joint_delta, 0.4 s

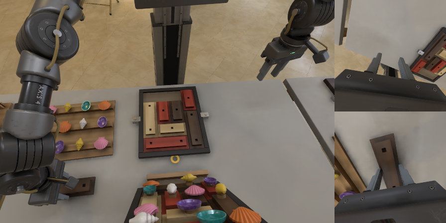R joints 78 20 -139 21 -51 42 24, 651 -467 803, 0 0 -100, 100 -4 0, 47. L joints 107 36 -114 126 -71 3 8, 430 240 980, 0 0 -100, 17 -99 0, 47. Torso joints 771. Camera 790 -165 1393, -54 9 -84, 15 99 1

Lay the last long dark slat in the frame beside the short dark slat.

R503502505504495495496484
